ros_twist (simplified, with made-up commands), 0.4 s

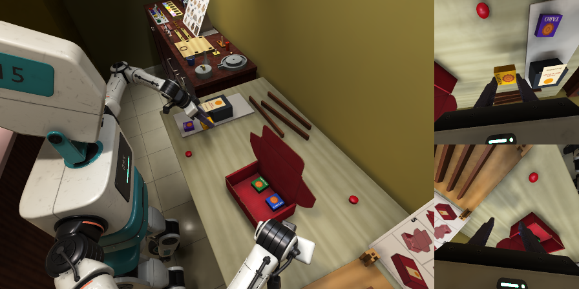R 561 -272 172, 32 23 -92, -75 66 -10, 70. L 436 347 136, 50 9 -86, -17 99 0, 51. Base. Camera 382 -484 874, 6 67 -74, 97 -21 -11

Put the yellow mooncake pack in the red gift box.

right_twist: {linear: {x: 0.000, y: 0.000, z: 0.000}, angular: {x: 0.00, y: 0.00, z: 0.00}}
right_gripper: {position: 0.070}
left_twist: {linear: {x: 0.060, y: -0.229, z: 0.006}, angular: {x: -0.02, y: 0.00, z: 0.05}}
left_gripper: {position: 0.050}
cmd_vel: {linear: {x: 0.000, y: 0.000}, angular: {z: 0.000}}
